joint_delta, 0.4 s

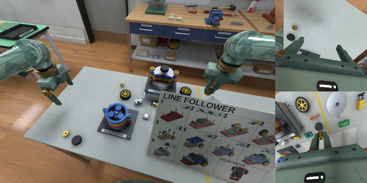R joints 112 56 -116 101 123 -90 91, 484 -321 174, 0 0 -100, -39 -92 0, 15. L joints 73 58 -67 97 115 -114 -19, 490 341 149, 1 0 -100, 100 -6 1, 110. Torso joints 335. Base. Head 0 50. Camera 144 0 567, 64 0 -77, 0 -100 0

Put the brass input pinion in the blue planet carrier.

R538368521568550495649485 L500500500500500501500500 B500500500 E499501
